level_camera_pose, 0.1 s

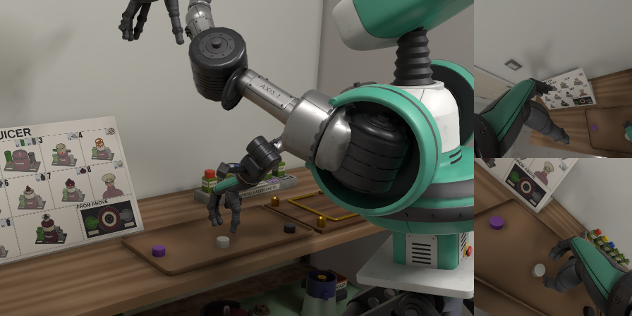R -4 582 1469, 0 100 0, -66 0 75, 41, tips 15 18 125, 24 75 125, 6 75 125, -10 40 66, -21 39 60. L -164 144 1414, 0 100 0, 88 0 -48, 96, tips 15 12 123, 21 -106 124, 4 -106 125, -13 -107 122, -28 -104 102. Base. Camera 637, 1 27 96, 100 -4 0
R499646617500600500434500575041t500500500i500500500m500500500r500500500l500500500 L459536604500600500588500452096t500500500i500500500m500500500r500500500l500500500 B500500500

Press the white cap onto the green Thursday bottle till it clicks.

R499647615500600500434500575042r500500499
